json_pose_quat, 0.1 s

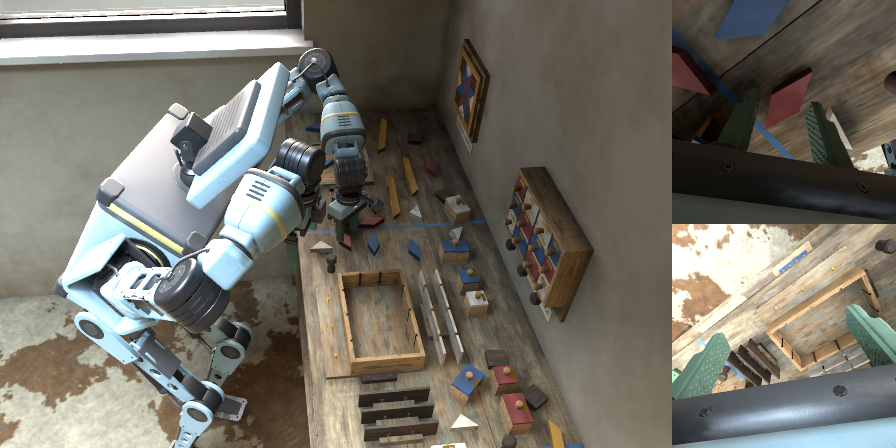R 418 -108 313, 0 0 -100, 0 100 0, 110. L 428 232 39, 0 0 -100, -42 -91 0, 44. Base. Camera 719 -977 1211, -19 71 -68, 96 27 2
{"right": {"position": [0.418, -0.108, 0.313], "rotation": [0.000, 0.000, 1.000, 0.000], "gripper": 0.110}, "left": {"position": [0.428, 0.232, 0.039], "rotation": [0.001, 0.976, -0.216, 0.000], "gripper": 0.044}, "base": [0.000, 0.000, 0.000]}

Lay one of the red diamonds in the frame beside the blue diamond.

{"right": {"position": [0.419, -0.108, 0.313]}, "left": {"position": [0.428, 0.229, 0.024], "rotation": [0.001, 0.976, -0.219, 0.001]}}
